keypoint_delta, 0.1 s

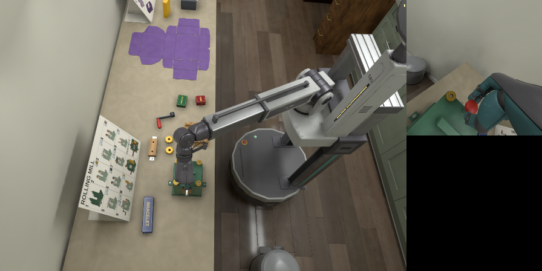R 7 1159 389, -1 100 3, 8 3 -100, 23, tips 15 25 122, 24 62 123, 6 64 123, -8 29 64, -17 31 56. Base. Camera 1370, 6 88 47, 100 -6 0

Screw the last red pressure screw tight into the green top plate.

R497502504505501481502499511t501510498i499495499m500496499r500500499l501500502 B500500500
